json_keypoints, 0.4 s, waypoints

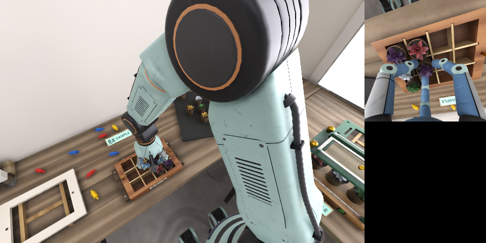R 352 114 50, 0 1 -100, 67 74 0, 32, tips 0 -25 146, 21 12 146, -21 12 146. Base. Camera 39 171 657, 53 -33 -78, -52 -85 0
{"arm": {"points": [352.7, 113.1, 170.5, 334.8, 94.3, 50.4, 370.1, 133.2, 50.5], "thumb": [0.0, -24.6, 146.0], "index": [21.0, 11.8, 146.1], "middle": [-20.9, 11.9, 146.0]}, "base": [0.0, 0.0, 0.000]}

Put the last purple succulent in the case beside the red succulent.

{"arm": {"points": [352.8, 113.2, 170.1, 332.4, 91.7, 50.0, 372.6, 136.1, 50.2], "thumb": [0.0, -27.9, 146.1], "index": [24.0, 13.1, 146.2], "middle": [-24.3, 13.9, 146.0]}}
